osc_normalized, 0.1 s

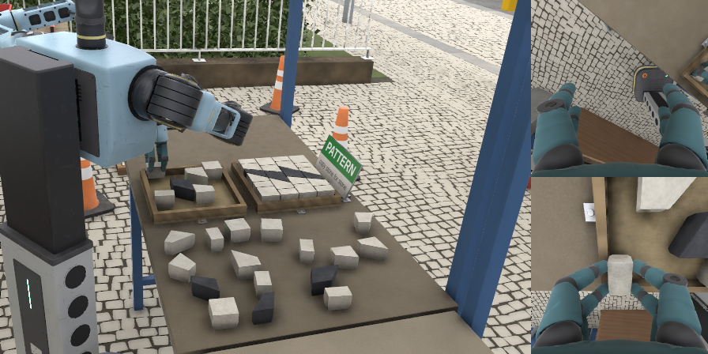R 344 115 897, 0 0 -100, -55 -83 0, 27, tips 19 -20 130, 19 23 131, -19 22 131, -19 -21 131. L 352 405 1090, 0 0 -100, 0 -100 0, 112, tips 19 66 131, 19 -66 131, -19 -66 131, -19 66 131. Base. Camera -761 -1058 1646, 74 52 -44, 60 -80 7

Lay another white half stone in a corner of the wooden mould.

[-0.002, -0.002, -0.002, 0.000, 0.000, 0.000, 0.78, 0.000, 0.000, 0.000, 0.000, 0.000, 0.000, 0.000, 0.000, 0.000, 0.000, 0.000, 0.000, 0.000, 0.000, 0.000, 0.000, 0.000, 0.000, -1.00, 0.000, 0.000, 0.000, 0.000, 0.000, 0.000, 0.000, 0.000, 0.000, 0.000, 0.000, 0.000, 0.000, 0.000, 0.000]
